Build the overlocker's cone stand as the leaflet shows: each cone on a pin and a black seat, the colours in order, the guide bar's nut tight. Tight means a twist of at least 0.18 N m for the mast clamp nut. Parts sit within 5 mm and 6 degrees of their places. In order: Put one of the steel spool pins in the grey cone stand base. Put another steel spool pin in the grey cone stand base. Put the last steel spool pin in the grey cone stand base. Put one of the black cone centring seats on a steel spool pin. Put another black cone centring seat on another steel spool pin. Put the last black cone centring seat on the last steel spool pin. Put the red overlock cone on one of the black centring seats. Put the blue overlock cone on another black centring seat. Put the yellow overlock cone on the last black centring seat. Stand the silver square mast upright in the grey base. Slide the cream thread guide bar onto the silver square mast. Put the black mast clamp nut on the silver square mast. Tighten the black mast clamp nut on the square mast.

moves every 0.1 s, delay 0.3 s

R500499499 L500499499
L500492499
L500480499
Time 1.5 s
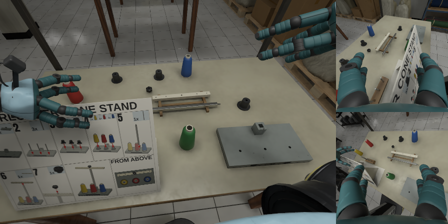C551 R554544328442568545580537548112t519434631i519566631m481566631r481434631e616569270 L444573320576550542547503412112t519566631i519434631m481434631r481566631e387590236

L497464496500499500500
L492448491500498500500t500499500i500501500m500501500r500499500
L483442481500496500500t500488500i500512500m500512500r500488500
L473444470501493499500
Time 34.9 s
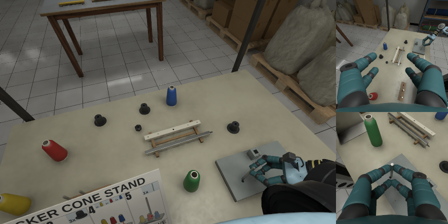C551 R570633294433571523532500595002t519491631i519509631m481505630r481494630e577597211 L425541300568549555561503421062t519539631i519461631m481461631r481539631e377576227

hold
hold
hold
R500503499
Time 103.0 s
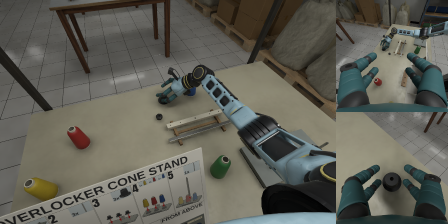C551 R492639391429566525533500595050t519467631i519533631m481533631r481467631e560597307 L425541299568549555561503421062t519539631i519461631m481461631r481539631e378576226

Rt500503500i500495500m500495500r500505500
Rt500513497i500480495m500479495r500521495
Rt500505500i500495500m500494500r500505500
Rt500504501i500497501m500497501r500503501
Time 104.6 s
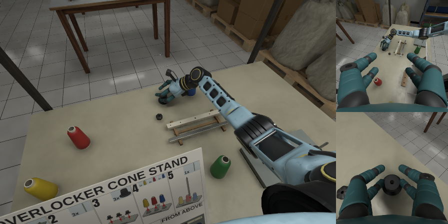C551 R491639392429566525533500594028t519478631i519522631m481524632r481476632e559597307 L425541299568549555561503421062t519539631i519461631m481461631r481539631e377576226

R547479456500504500500r500503499
R553481450499505501500
R555482448499505501500
R555482448499505501500m500497499e564489453
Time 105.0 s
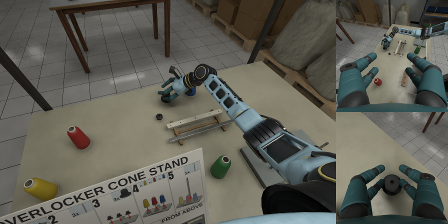C551 R498632386430566527535499594028t519478631i519522631m481524631r481476631e573600299 L425541299568549555561503421062t519539631i519461631m481461631r481539631e378576226

R554482448499504500500e561481451
R554481448499504500500r500503500e556476449
R553481448499504500500e548477444
R553481448499504500500m500496499r500504500e537481439
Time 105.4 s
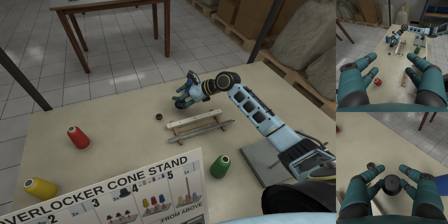C551 R518626368432566532542499591028t519478631i519522631m481523631r481476631e593598284 L425541300568549555561503421062t519539631i519461631m481461631r481539631e377576226

R553481448499504500500e525488434
R554482448499504500500r500504499
R555482449500504499500
R556482449500505499500r500504499
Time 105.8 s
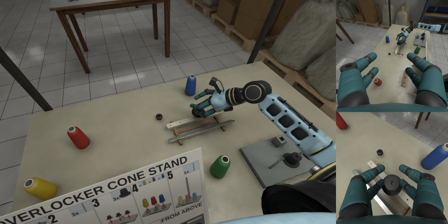C551 R532621355433565535547500589028t519478631i519522631m481523631r481476632e606593265 L425541300568549555561503421062t519539631i519461631m481461631r481539631e377576226

R556482449499505499500
R556483448499505499500r500505499
R556483448499505500500e472504441
R556483449499505500500e464511449
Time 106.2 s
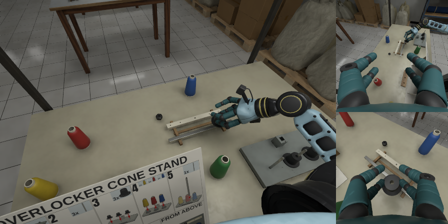C551 R549615339435565539551499586028t519478631i519522631m481523631r481477631e605592242 L425541300568549555561503421062t519539631i519461631m481461631r481539631e377576227

R555484450499505500500m500495499e462514459
R551488452499504500500r500505498e468507466
R539500462499503500500
R526511474
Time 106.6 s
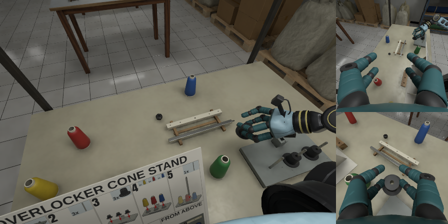C551 R566609323438565543556500583028t519478631i519522631m481523631r481477631e595594225 L424541300568549555561503421062t519539631i519461631m481461631r481539631e377576227

R514513486
R506509494
hold
Rr500505499
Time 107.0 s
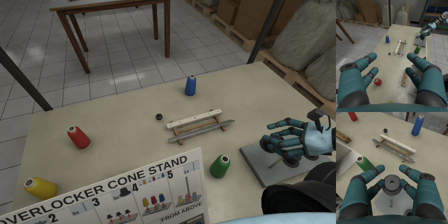C551 R578609312439566545559500581028t519478631i519522631m481523631r481477631e588595218 L424541300568549555561503421062t519539631i519461631m481461631r481539631e377576227

Rm500494499
R501500499
hold
hold
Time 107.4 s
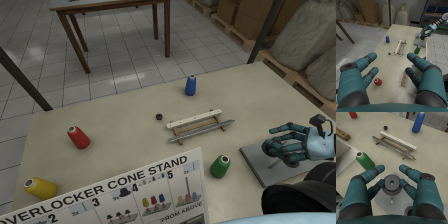C551 R579611311439566544559500581028t519478631i519522631m481523631r481477631e588595218 L424541300568549555561503421062t519539631i519461631m481461631r481539631e377576227

Rm500494499
hold
R501500498
R507500494
R514501488501500499500r500506499
R521501484
R523503482501500498500e491502494
R519506485e490507499
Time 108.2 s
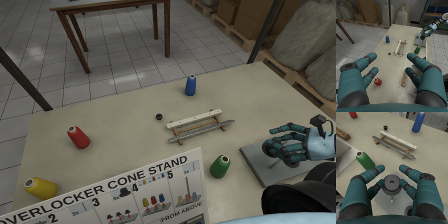C551 R580611311439566544559500581028t519478631i519522631m481523631r481477631e588595217 L424541300568549555561503421062t519539631i519461631m481461631r481539631e377576227

R511509491e488511502
R505508496e492509503
R502505498500500500500
hold
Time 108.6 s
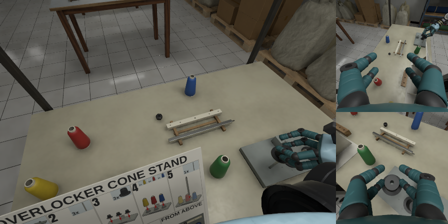C551 R586612306440566545559499581028t519478631i519522631m481523631r481477631e585596216 L424541300568549555561503421062t519539631i519461631m481461631r481539631e377576227

Rm500493498
R500500499r500507499
hold
hold
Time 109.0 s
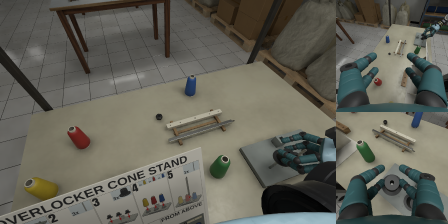C551 R587614305440566545559499581028t519478631i519522631m481523631r481477631e583597216 L424541300568549555561503421062t519539631i519461631m481461631r481539631e377576227

R500500500
R500501500r500507498
R500509500
R500518499
